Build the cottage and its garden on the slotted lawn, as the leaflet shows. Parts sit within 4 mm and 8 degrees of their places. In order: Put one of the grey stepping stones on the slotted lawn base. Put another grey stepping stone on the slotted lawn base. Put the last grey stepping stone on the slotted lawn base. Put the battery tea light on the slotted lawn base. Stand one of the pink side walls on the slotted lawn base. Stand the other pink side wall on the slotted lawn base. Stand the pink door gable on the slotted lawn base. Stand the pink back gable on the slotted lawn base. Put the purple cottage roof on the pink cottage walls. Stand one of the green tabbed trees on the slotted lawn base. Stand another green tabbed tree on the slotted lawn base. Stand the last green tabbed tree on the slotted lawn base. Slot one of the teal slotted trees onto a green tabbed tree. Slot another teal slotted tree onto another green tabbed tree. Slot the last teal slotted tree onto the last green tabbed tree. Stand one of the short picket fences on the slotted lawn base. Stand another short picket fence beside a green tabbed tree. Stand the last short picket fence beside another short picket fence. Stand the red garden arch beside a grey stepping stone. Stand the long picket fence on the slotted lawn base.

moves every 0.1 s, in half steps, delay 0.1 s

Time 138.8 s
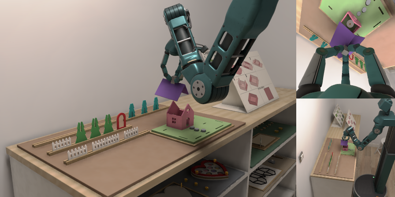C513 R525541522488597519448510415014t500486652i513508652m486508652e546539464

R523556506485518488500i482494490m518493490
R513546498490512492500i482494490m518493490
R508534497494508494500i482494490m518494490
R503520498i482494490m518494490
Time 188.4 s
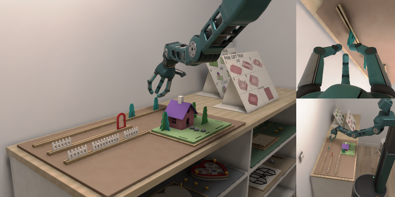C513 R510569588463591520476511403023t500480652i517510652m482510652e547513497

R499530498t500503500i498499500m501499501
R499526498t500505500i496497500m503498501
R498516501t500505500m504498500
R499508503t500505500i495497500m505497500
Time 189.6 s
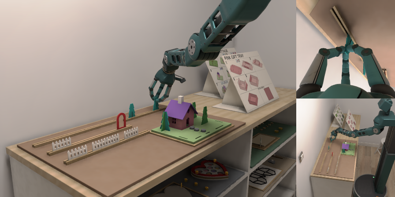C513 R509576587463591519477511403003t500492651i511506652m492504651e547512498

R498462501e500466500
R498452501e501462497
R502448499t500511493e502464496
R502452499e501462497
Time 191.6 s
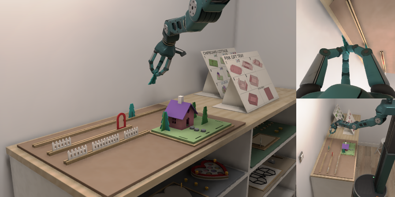C513 R509545587463591520477511403000t500493650i510506652m494504650e547481498

R507474496497506499500
R512482489494512499500
R518490480493520500500
R525496476492528498500
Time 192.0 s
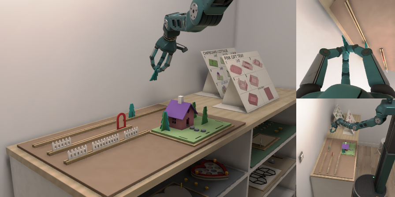C513 R511540586464591520471509405000t500493650i510506652m494504650e547483496

R529500471489534498500
R530500470487536499500
R532502469487536499500
R532504469487536499500
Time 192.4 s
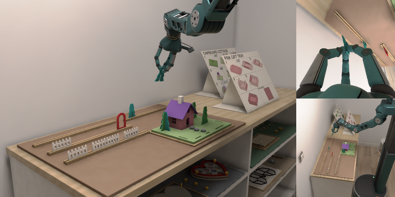C513 R518540580470593521448502415000t500493650i510506652m494504650e548489491

R533506470487536499500
R533508470487536499500
R533506470487536499500
R532506469487534499500
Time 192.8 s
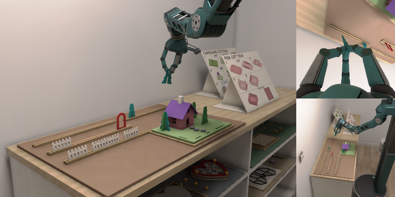C513 R525542573476595520427495432000t500493650i510506652m494504650e548492488

R532508469487536499500
R533510470484536498500
R533508470484536498500i479488486
R533508470487536499500
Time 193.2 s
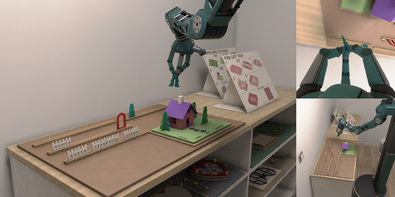C513 R532544566481597516412490454000t500493650i510506652m494504650e549494487

R533510470487536499500
R533512470487534499500
R533512470487534499500
R532512469486536497500
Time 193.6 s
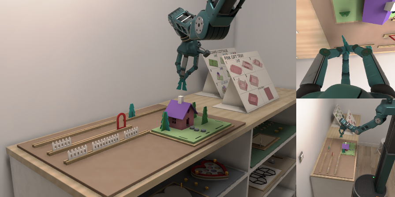C513 R539546560485598512403487480000t500493650i510506652m494504650e551494487

R532514469486536497500
R531516472487536499500
R530516473488532501500
R528516477490528499500
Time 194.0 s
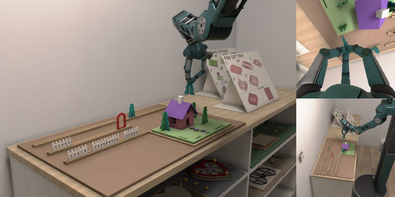C513 R546549553488599507401487508000t500493650i510506652m494504650e553494487

R518520483492520498500
R510520491494512499500
R504516495
R502510499
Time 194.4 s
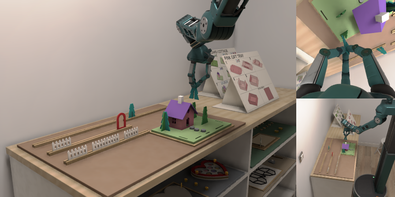C513 R549553550489599503403489521000t500493650i510506652m494504650e555494488

R500506500
R500502500
hold
hold
R500506500
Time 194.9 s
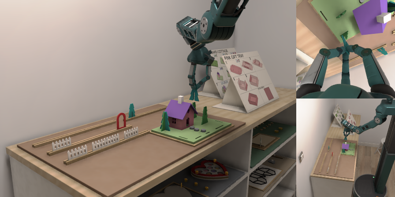C513 R549554550489599503403489521000t500493650i510506652m494504650e555495488

R500512500500498500500
R500514500
R501518497
R500524500
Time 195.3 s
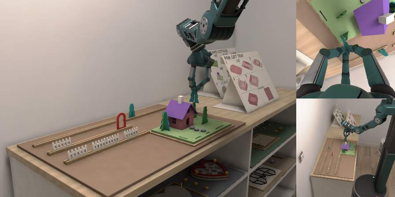C513 R549557550489599503403489520000t500493650i510506652m494504650e555495488

R500532500
R500528500
R500520500
R500510500
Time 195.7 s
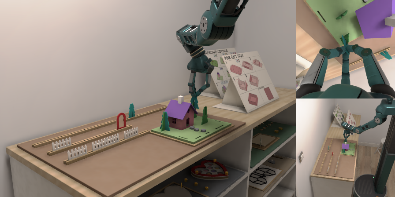C513 R550563550489599503403489520000t500493650i510506652m494504650e555494488

R500506500
hold
hold
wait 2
R500504500
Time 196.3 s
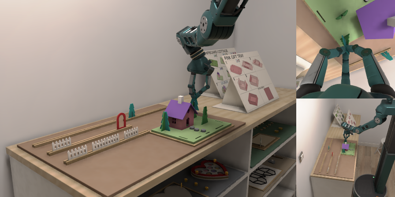C513 R550564550489599503403489520000t500493650i510506652m494504650e555494488

R500508500
R500510500
R498510501
R500510500
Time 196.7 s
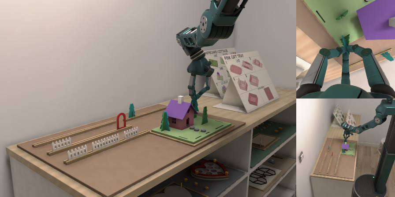C513 R550565550489599503403489520000t500493650i510506652m494504650e554494489

R500510500
R500510500
R500510500
R499510498
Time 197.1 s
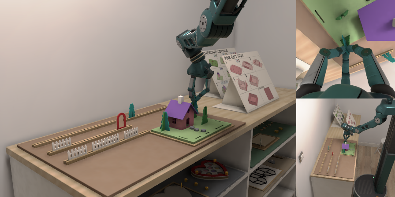C513 R549567550489599503403489520000t500493650i510506652m494504650e554493489

R501508497
R500506500
hold
hold
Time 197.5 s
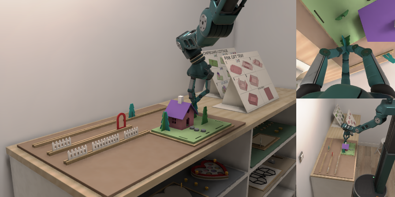C513 R549568550489599503403489520000t500493650i510506652m494504650e554492490

hold
R499502503
hold
R500502500
hold
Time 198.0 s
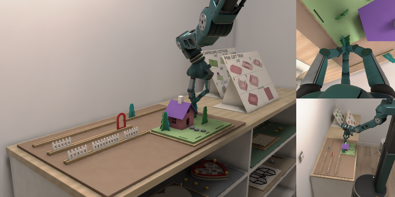C513 R549568550489599503403488520000t500493650i510506652m494504650e554492490

R500500500
hold
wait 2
Rt500510493m515492489
Rt500508494i482490488m512493491
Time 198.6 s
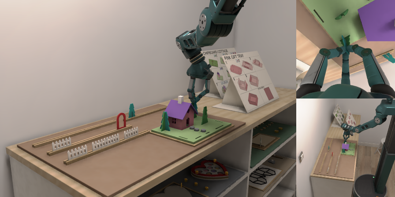C513 R549568550489599503403489520000t500493650i510506652m494504650e554492490

Rt500498498i493496494m501499497
Rt500486502i505503499m489506502
Rt500483503i510506500m485509503
Rt500484503i510506501m484509504
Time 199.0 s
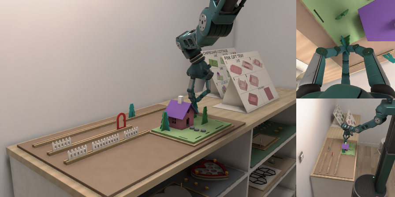C513 R549568550489599503403489520012t500485650i512507651m489506650e554492490

Rt500494501m492505502
Ri502501501m498501501
Rt500502500
Rm501499500
Rt500502500m502499500
hold
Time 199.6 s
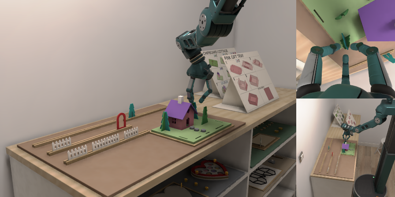C513 R549568550489599503403489520031t500476652i520512653m479512653e554492490

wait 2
R499494498500498500500
R496488498501494497500
R487486499501486494500
R478486500499478491500
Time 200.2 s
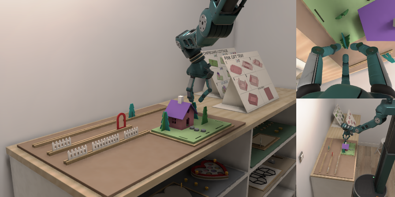C513 R549567550490599503402489518029t500477652i520512653m480511653e554493489

R469484501499470488500
R465484502501466487500
R465486502500464486500
R465488502500464486500t500502500i497498500m502499500
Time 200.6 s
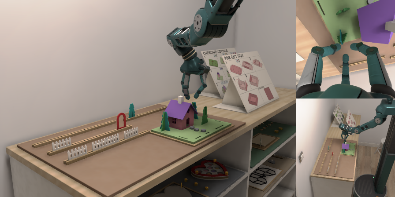C513 R543564550497600501400497498029t500477652i520512653m480511653e549493488

R465488502501464487500t500502499i496498498m504497498
R466490503501464487500t500508497i490494495m511494495
R466490503500464486500t500501500i498499499m502499499
R463490503500462486500t500504499i494497498m506497498
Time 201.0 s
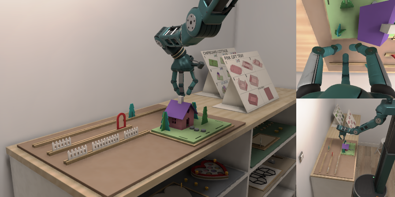C513 R536561551507600502404507471020t500480651i515509651m485509651e543492486

R463492503501462487500t500497502i504502503m495503503
R465492502501464487500
R465492502500464486500m495503502
R465492502500464486500
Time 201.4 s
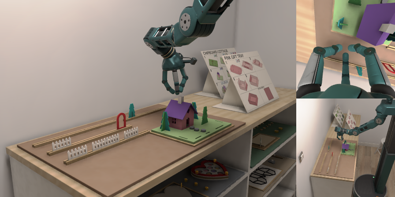C513 R529559552516599505417516446020t500480652i515509652m484509652e538492484

R465492502501464487500
R467494501501464487500
R465494502501464487500
R465492502501464487500
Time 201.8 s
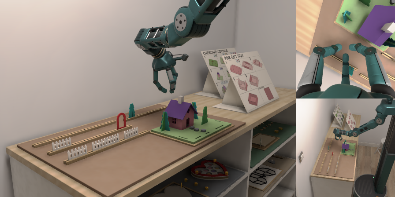C513 R522558552525596510437524427023t500480653i517510653m482510652e534492480

R467494501500464486500
R467494501500464486500
R465494502501464487500
R465494502501462487500
